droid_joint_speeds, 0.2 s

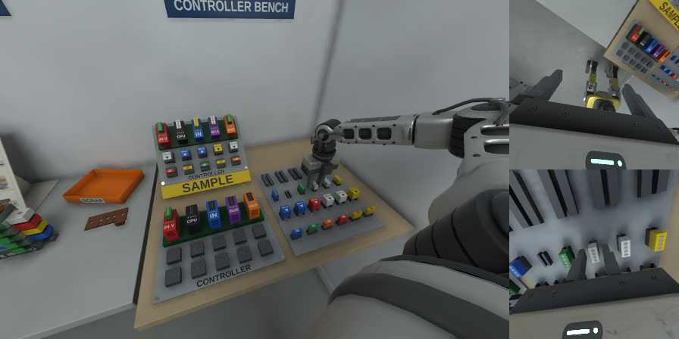R joints 98 83 -119 90 -89 69 24, 373 -506 27, 0 0 -100, -31 -95 0, 30. L joints 158 30 -123 84 -36 106 -136, 364 174 471, 0 0 -100, 0 -100 0, 110. Torso joints 394. Base. Head -36 38. Camera 110 -50 474, 64 -46 -62, -58 -81 0

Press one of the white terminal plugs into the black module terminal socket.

[0.02, 0.01, -0.03, 0.02, -0.01, -0.01, 0.01, 0.73, 0.00, 0.00, 0.00, 0.00, 0.00, 0.00, 0.00, 0.00, 0.000, 0.000, 0.000, 0.00, 0.00, 0.00]
